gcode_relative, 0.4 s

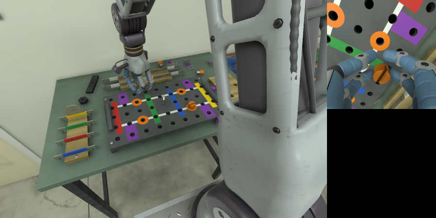R 781 87 68, 1 0 -100, 87 50 1, 8, tips 18 -14 144, 18 10 143, -18 20 146, -18 -20 146. Camera 300 163 461, 64 -23 -73, -34 -94 0

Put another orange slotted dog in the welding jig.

G91 G1 X-17.1 Y30.7 Z-15.5 A-0.1 B0.3 C-0.6 S8.0
